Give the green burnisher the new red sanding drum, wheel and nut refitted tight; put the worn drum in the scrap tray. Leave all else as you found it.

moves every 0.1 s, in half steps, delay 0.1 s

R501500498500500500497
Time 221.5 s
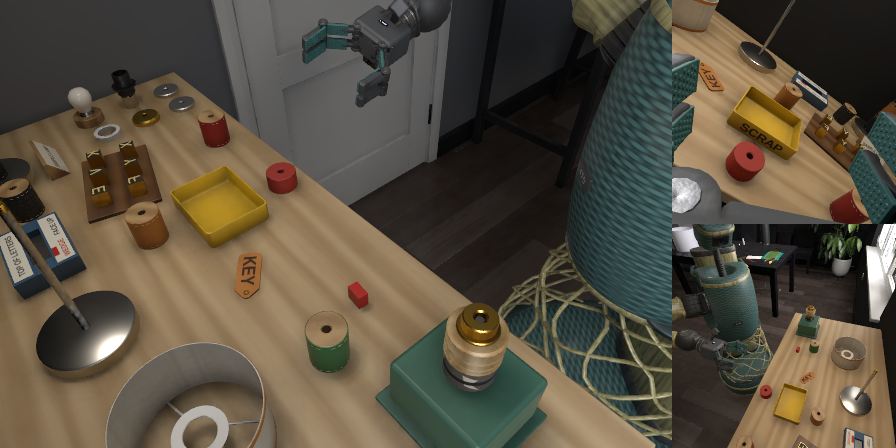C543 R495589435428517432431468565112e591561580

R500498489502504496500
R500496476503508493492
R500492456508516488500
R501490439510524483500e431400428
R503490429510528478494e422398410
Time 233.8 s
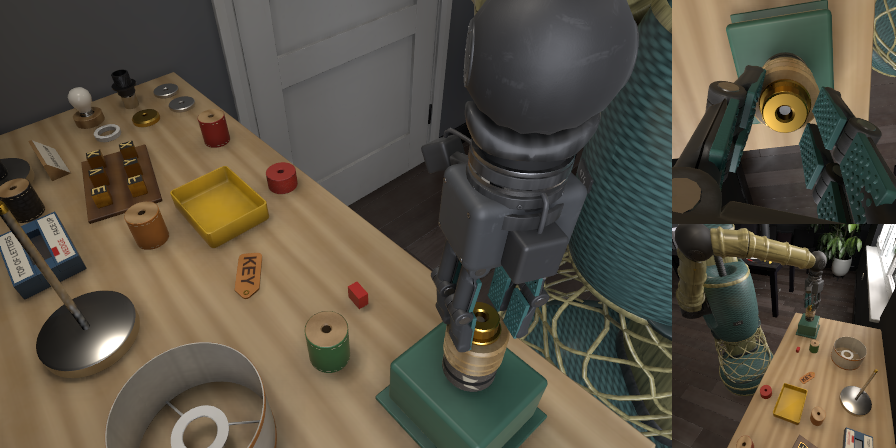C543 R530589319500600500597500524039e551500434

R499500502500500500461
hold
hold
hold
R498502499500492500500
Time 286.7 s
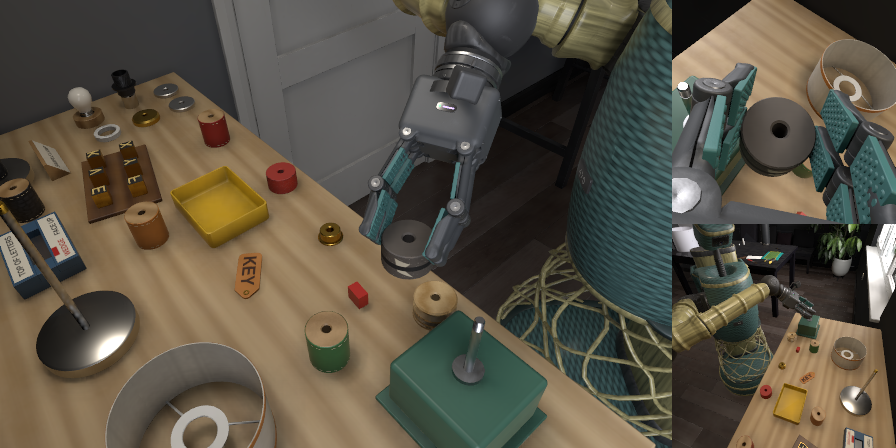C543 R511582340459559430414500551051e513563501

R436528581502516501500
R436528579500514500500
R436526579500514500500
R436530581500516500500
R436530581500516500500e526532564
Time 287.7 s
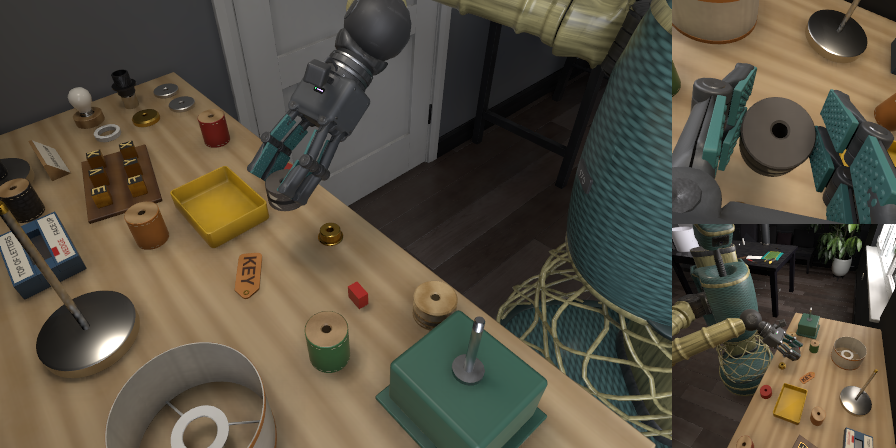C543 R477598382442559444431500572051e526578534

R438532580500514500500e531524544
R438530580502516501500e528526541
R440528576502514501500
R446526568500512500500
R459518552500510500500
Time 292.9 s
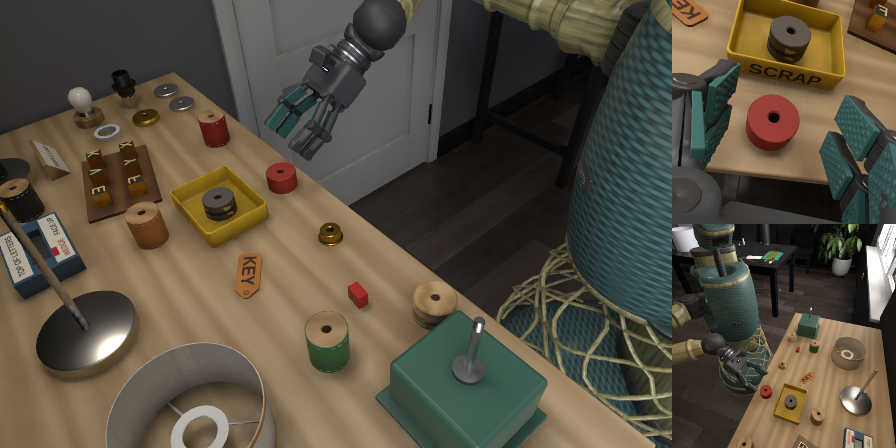C543 R476614427433560456445500584071e555590566

R477548483
R473554482
R476548485e482532487
R483536488
R492518492
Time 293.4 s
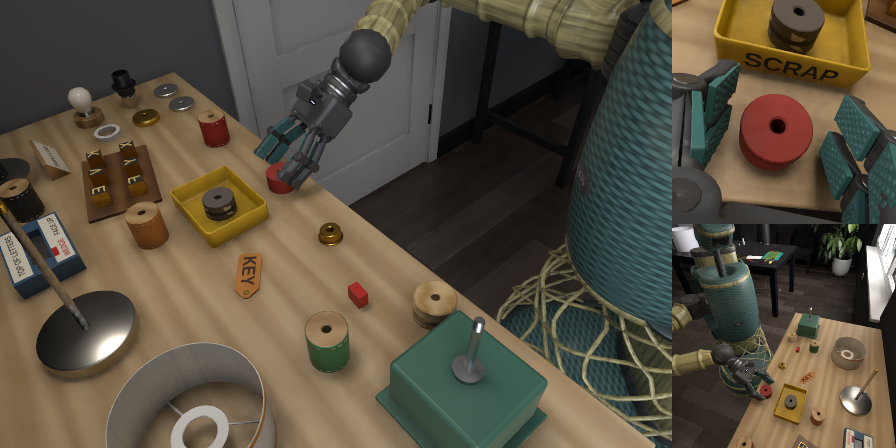C543 R470626424433560456445500583071e550595563

hold
hold
R500500500500500500460
R500500500500500500460
R500498500500500500460
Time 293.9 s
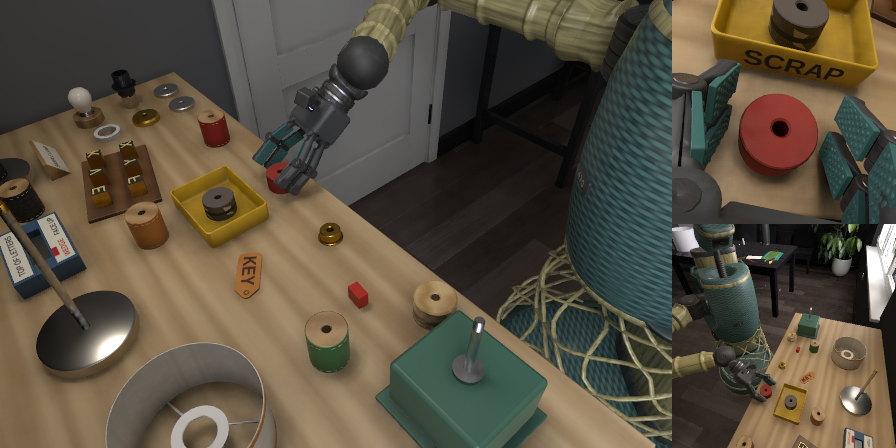C543 R469627423433560456445500583058e549597562

R500498500500500500460
R500498500500500500490
R501500498500500500490
R501500498500500500490
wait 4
R501478498
R506456496500498500500
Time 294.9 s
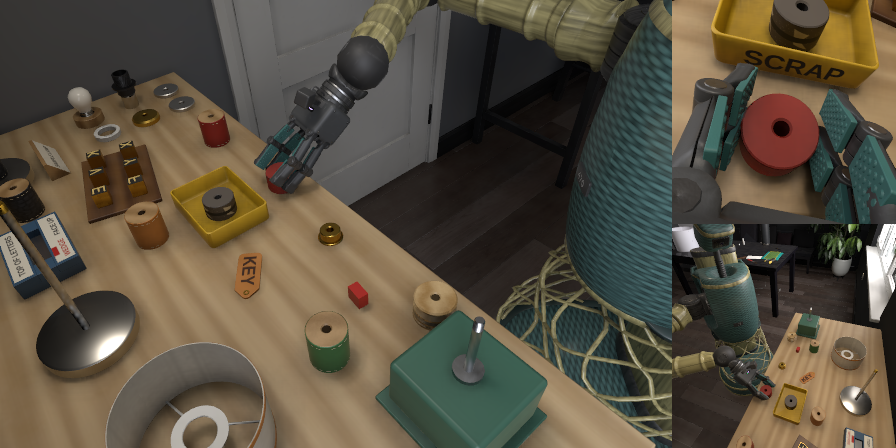C543 R469627423434560456445500584049e549597562

R521432483500492500500
R535418470500488500500
R546414455500486500500
R551418444500486500500
R555430435500484500500e474456471
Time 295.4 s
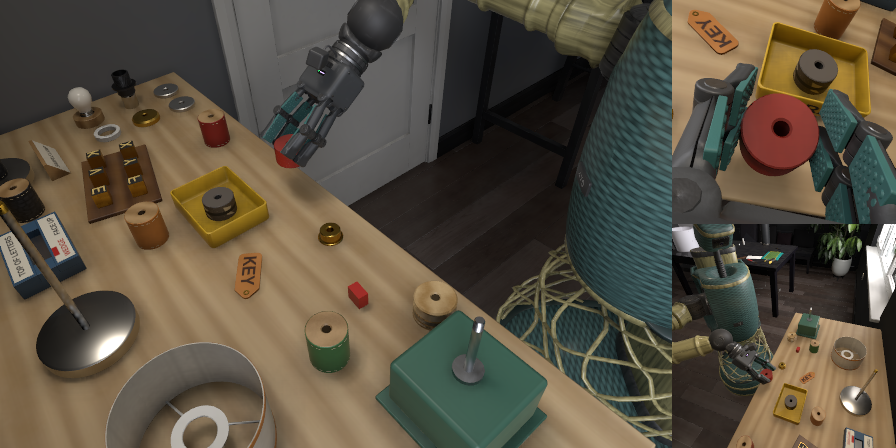C543 R478607415438560450438500578049e548585560

R558442429500484500500e466466463
R561452422500484500500
R563460416500486500500
R562466414500486500500
R563474412500484500500e454470436
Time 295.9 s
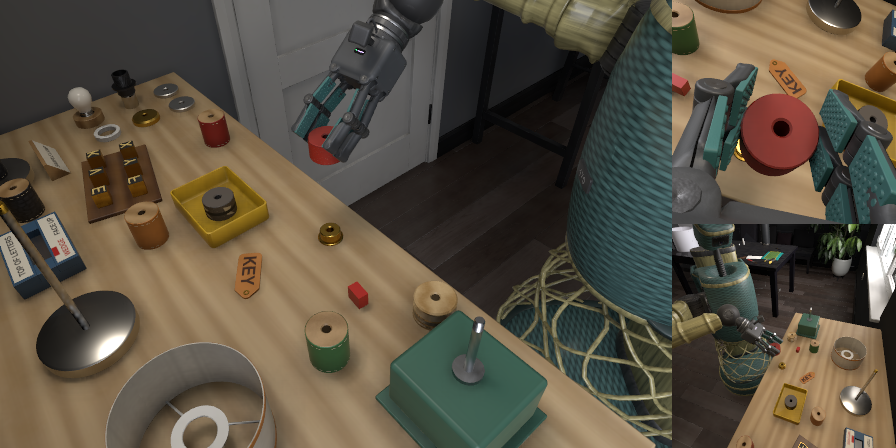C543 R494593395445560442428499569049e539574549

R562482409500484500500e451476432
R562484409498484499500e454476427
R563486408498486499500e455474423
R560488409500486500500e456474417
R560486409500484500500e459474414
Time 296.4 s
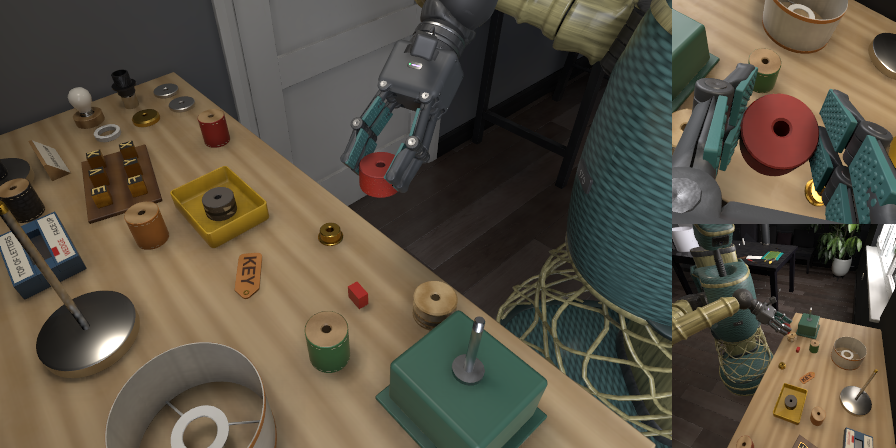C543 R513588368454561435418500557049e524564525

R560486409500484500500e463474411
R561486407500484500500e466472408
R560482409498486499500e472474406
R557478411498486499500e477474409
R553476421499486502500e483476416
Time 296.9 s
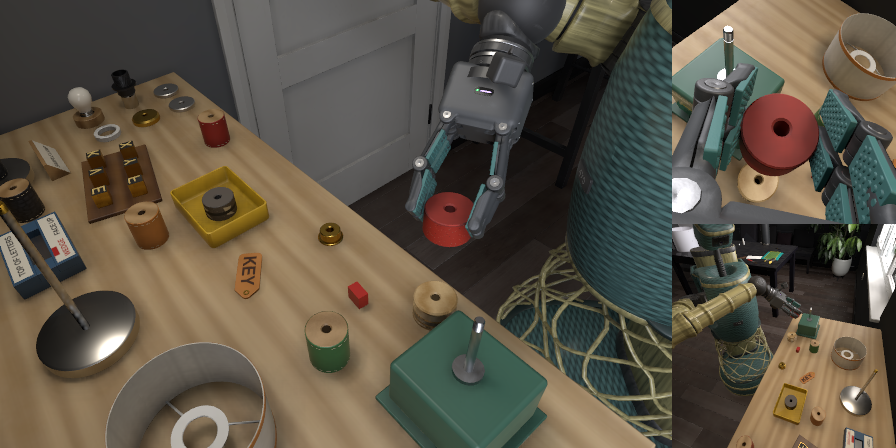C543 R528584345463561430411500546049e516557504

R539480441499490502500
R524486465498494499500
R511492485498496499500
hold
hold
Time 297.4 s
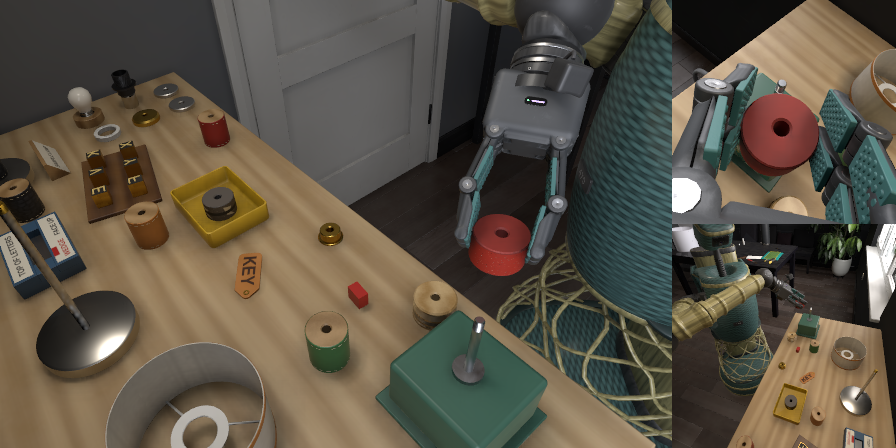C543 R536580334468560427408500540049e513553489

hold
R500498500
R499498497
R493498482
R484498462
R476500441
R473502433
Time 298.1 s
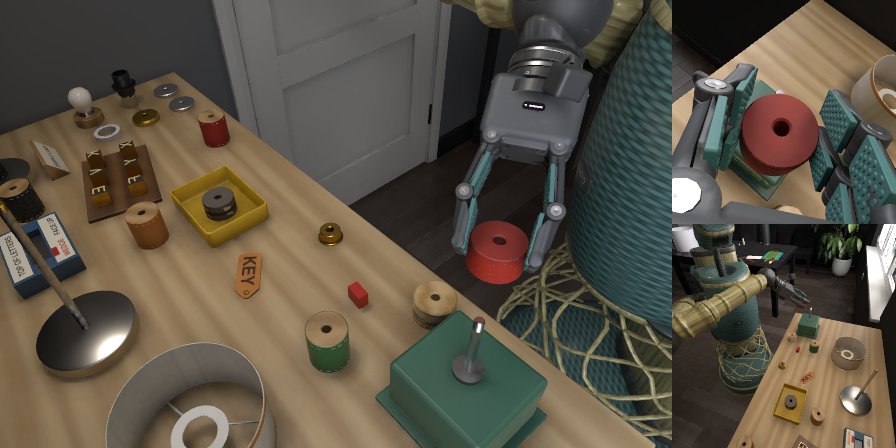C543 R533580328468560427408500540049e512552482

R479508449
R487516470
R494520489
R499522497e493518497
R502530501e492522499
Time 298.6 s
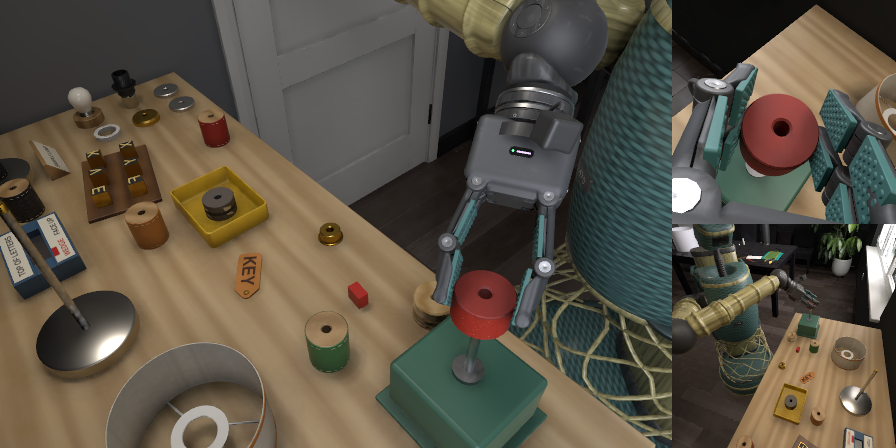C543 R529583318468560427408500540049e511554475

R500540500e491526496
R500552500
R500562500
R500562500
R500554500
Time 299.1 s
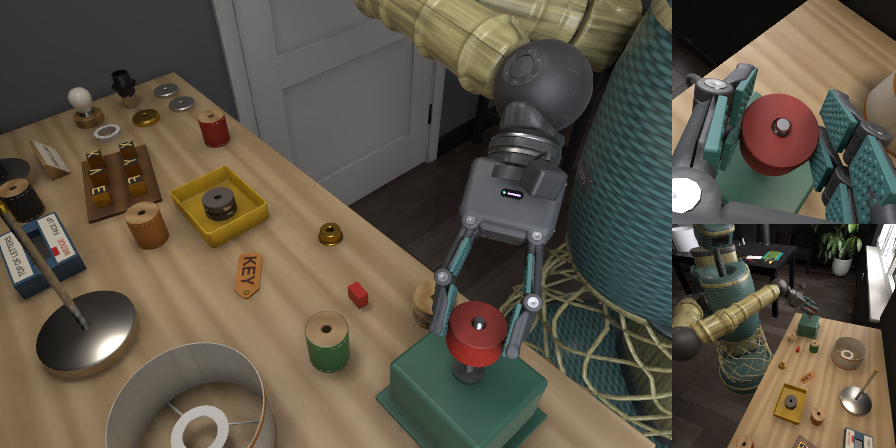C543 R529597318468560427408500540050e507563474

R500538500
R500524500
R500512500
hold
hold
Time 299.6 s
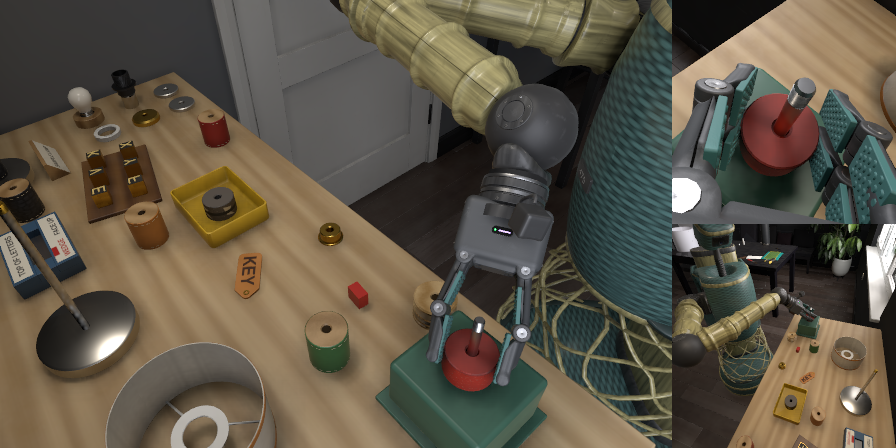C543 R529605318468560427408500540049e507567474

hold
hold
R500500500500500500514
hold
hold
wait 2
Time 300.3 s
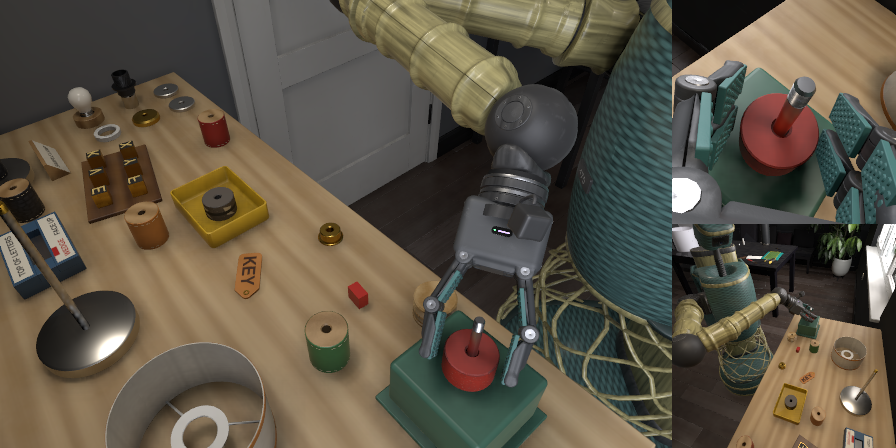C543 R529605318468560427408500540064e507567474

hold
R507488514
R513474530
R520458544e511478540
R520456555500500500504
R511480568
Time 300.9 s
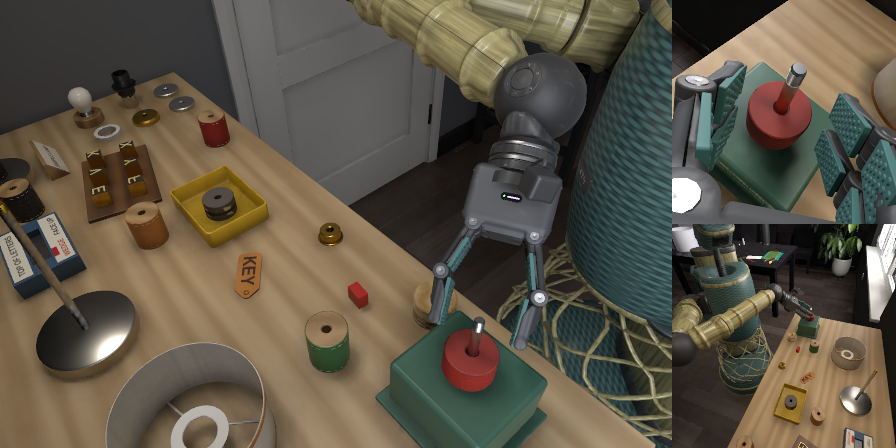C543 R533597327468560427408500540064e509563483

R502508580503500499507
R491536584
R487552584e514548596
R488558582e517556591
R489556578e523548582
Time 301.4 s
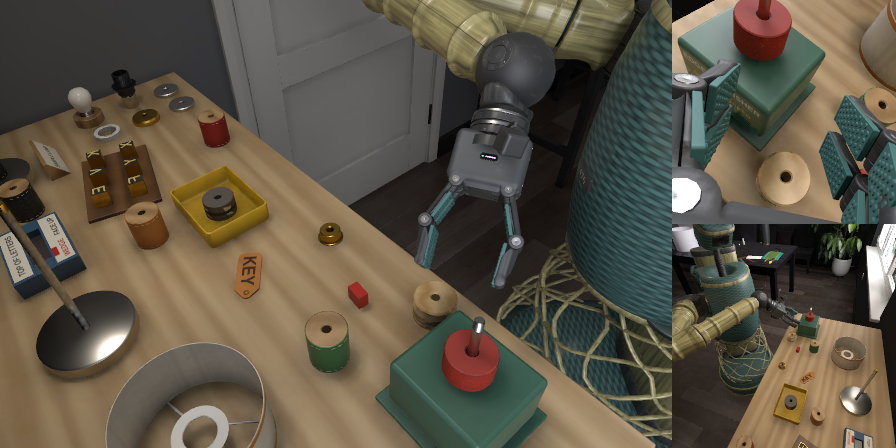C543 R531607350468561427408500540071e513571507

R495540557e520532564
R497524536503500499500e514518537
R499510517e508504517
hold
hold
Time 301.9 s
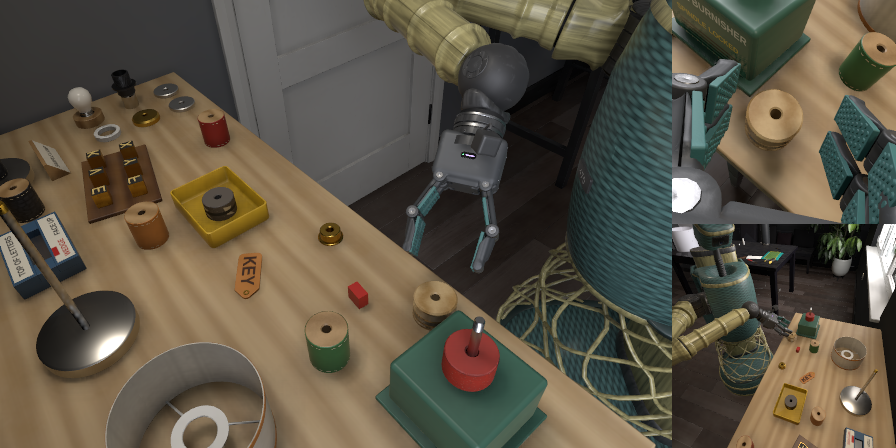C543 R530613359468561428408500540071e517576517

hold
R496516489
R492534479
R488550473
R487556470
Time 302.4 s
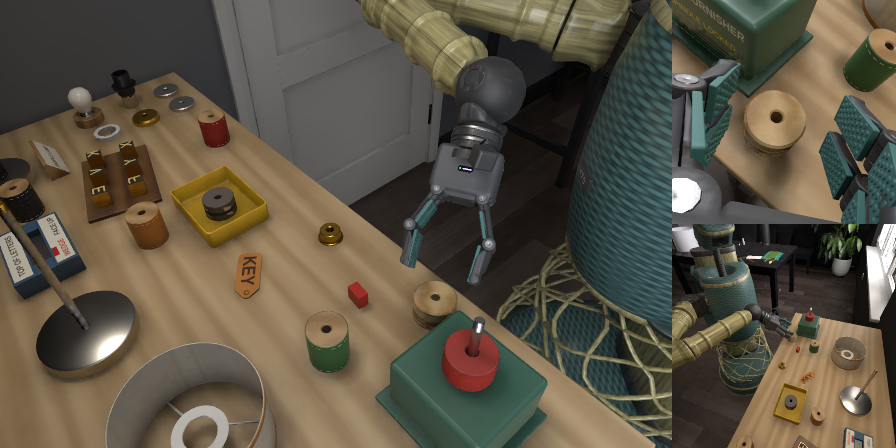C543 R529617356468562428408500540071e515578515

R490548474
R494536480
R498518490
R499506497
hold
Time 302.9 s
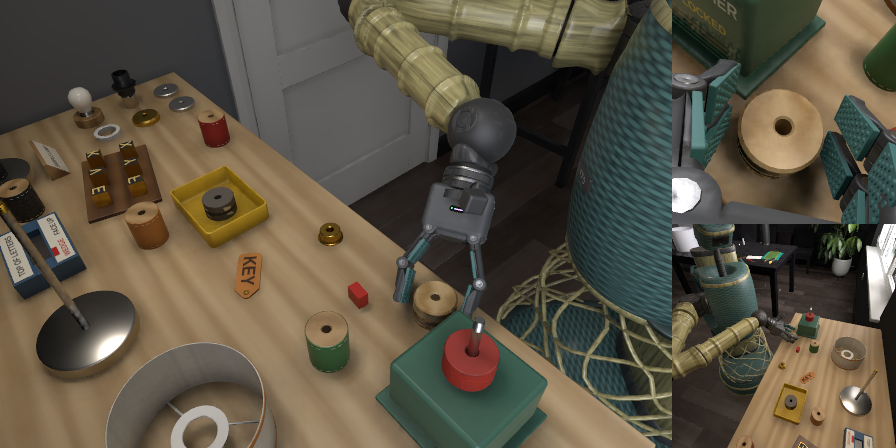C543 R527627351468562428408500540071e511587508

R500500500500500500460
R500500500500500500460
R500500500500500500460
R500498500500500500460
R500500500500500500490
R500500500500500500490
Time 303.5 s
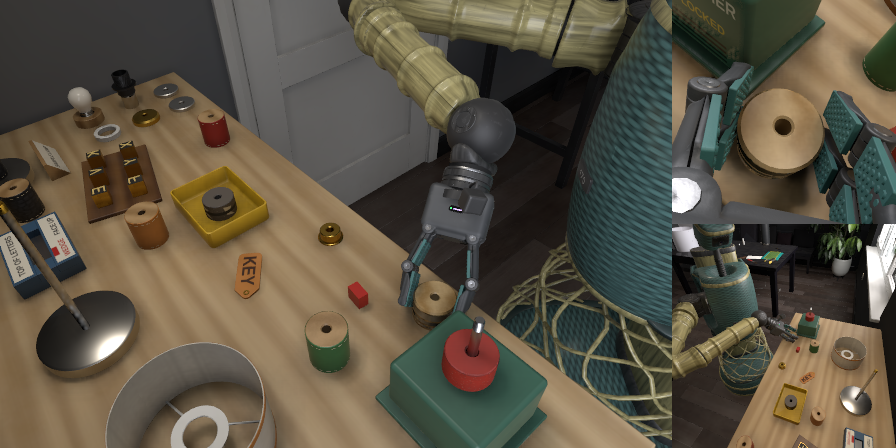C543 R527627351469562428408500540055e511587509

R501500498500500500490
hold
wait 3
R502480501e502490501
R502458501e504472500
R503430499e507448499
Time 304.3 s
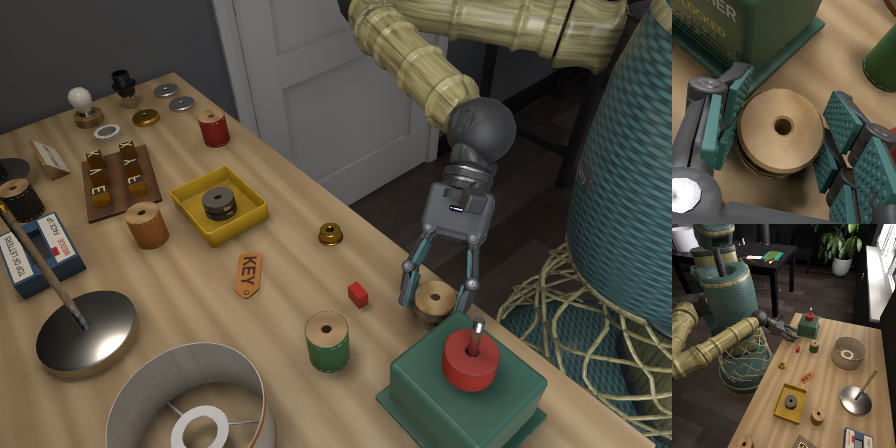C543 R527624351469562428408500540055e512584509

R502406495
R507396490
R513396482
R520402470e507428468
R528410458e503434453
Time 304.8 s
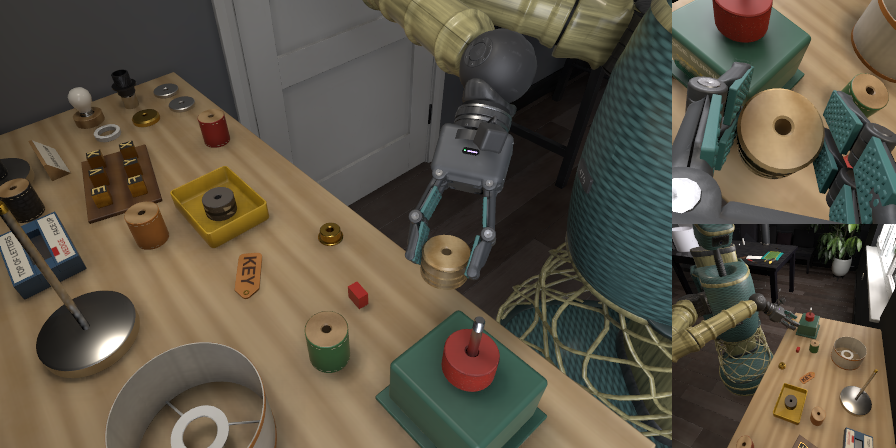C543 R529599348468562428408500540055e515563505

R532422447e500438441
R533434445e498448436
R523452458e500464452
R511468476e502478475
R506484492e501492492
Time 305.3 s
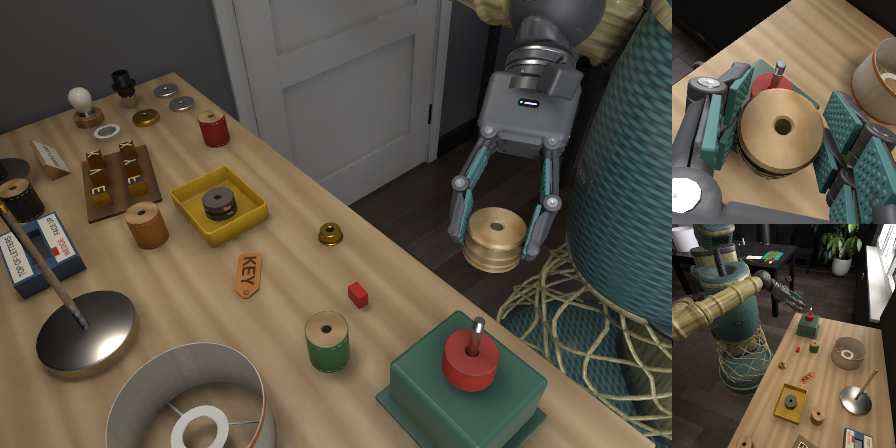C543 R536581336468562428408500540055e515550491

Re501498498
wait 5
R500500500
hold
hold
R493498482
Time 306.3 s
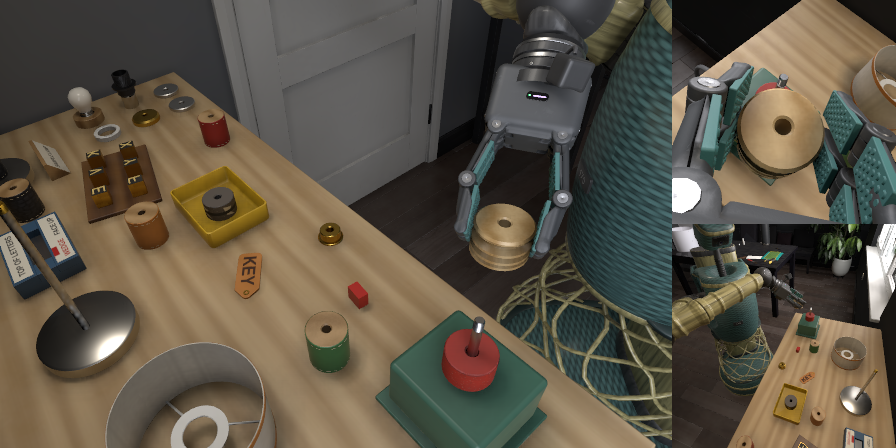C543 R537580335469562428408500540055e515550491

R482498461
R473498438
R470500430
R476508441
R482516461
